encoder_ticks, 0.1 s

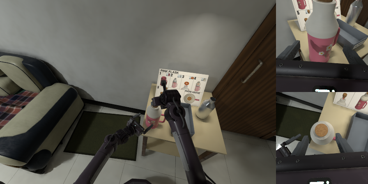R joints 8 -3 -15 101 5 -79 -5, 573 -99 323, 49 12 -86, 25 -97 0, 68. L joints -1 1 -16 68 -26 3 -10, 529 -23 174, 70 -65 -31, -68 -73 0, 110. Torso joints 915. Base. Camera 134 4 904, 67 4 -74, 5 -100 0
2142,2017,1880,3199,2109,1145,1990,68,2036,2062,1870,2827,1751,2085,1939,110,915,0,0,2048

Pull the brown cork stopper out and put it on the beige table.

2141,2017,1880,3199,2108,1146,1989,68,2038,2061,1870,2824,1752,2084,1939,110,915,0,0,2048
